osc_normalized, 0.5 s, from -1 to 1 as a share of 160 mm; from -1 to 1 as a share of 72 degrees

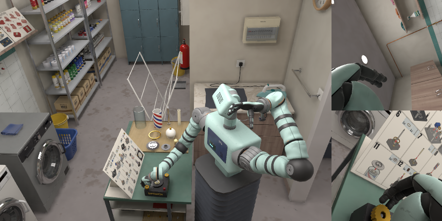R 443 -224 939, 0 -1 -100, 54 -84 1, 31, tips 12 17 104, 20 61 105, 5 61 105. L 155 259 1711, 81 54 -21, -58 69 -44, 81, tips 13 10 103, 18 -89 104, 3 -90 105. Base. Camera 736 892 2340, -32 -76 -57, -90 42 -6

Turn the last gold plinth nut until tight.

[-0.009, -0.001, 0.000, -0.002, 0.001, 0.793, 0.23, 0.000, 0.000, 0.000, 0.000, 0.000, 0.000, 0.000, 0.000, 0.000, -0.007, -0.014, 0.003, 0.000, 0.000, 0.000, -1.00, 0.000, 0.000, 0.000, 0.000, 0.000, 0.000, 0.000, 0.000, 0.000, 0.000, 0.000, 0.000]
